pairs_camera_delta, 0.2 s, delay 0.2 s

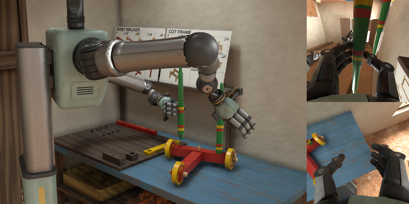R 328 99 1458, 60 70 40, 44 13 -89, 65, tips 0 -42 145, 23 41 147, 0 41 147, -23 41 147. L 128 33 1903, 51 22 -83, 86 -14 49, 24, tips 0 22 144, 23 -20 147, 0 -20 146, -23 -20 147. Base. Camera 731, 0 -97 -23

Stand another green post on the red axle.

R: position x=+0 y=+0 z=+0 rotation rx=+0.1 ry=+0.0 rz=+0.0 grip=+1 thumb thumb_x=+0 thumb_y=-1 thumb_z=+0 index index_x=+0 index_y=+0 index_z=+0 middle middle_x=+0 middle_y=+0 middle_z=+0 ring ring_x=+0 ring_y=+0 ring_z=+0 | L: position x=+1 y=+19 z=+2 rotation rx=-1.9 ry=-0.1 rz=+0.3 grip=-15 thumb thumb_x=+0 thumb_y=-22 thumb_z=-9 index index_x=+0 index_y=+14 index_z=-5 middle middle_x=+0 middle_y=+11 middle_z=-4 ring ring_x=+0 ring_y=+13 ring_z=-5 | base forward=+0 left=+0 turn_left=+0.0
